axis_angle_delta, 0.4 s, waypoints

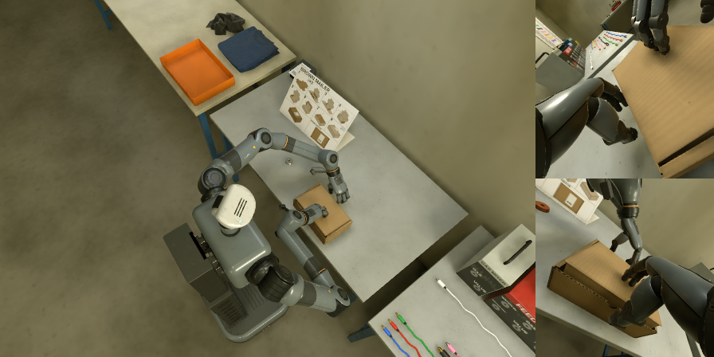R 428 -9 906, 15 -1 -99, 99 0 15, 69, tips 17 4 124, 27 89 125, 6 88 125, -16 90 121. L 596 25 859, -1 -7 -100, 5 100 -7, 46, tips 17 -16 124, 26 -78 124, 6 -78 124, -15 -78 121. Base. Camera -45 -431 2438, 24 41 -88, 83 -55 -3

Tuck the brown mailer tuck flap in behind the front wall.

right position: -2.0 -0.1 -0.3; rotation: 0.01 1.00 0.00 8.7; gripper: 6.8; thumb: 0.0 0.1 -0.1; index: 0.0 0.0 0.0; middle: 0.0 -0.1 0.0; ring: 0.0 0.0 0.0
left position: 0.0 0.0 0.0; rotation: -0.74 -0.53 0.41 0.8; gripper: 4.6; thumb: 0.0 0.0 0.0; index: 0.0 0.0 0.1; ring: 0.0 0.0 0.0
base: 0.0 0.0 0.0
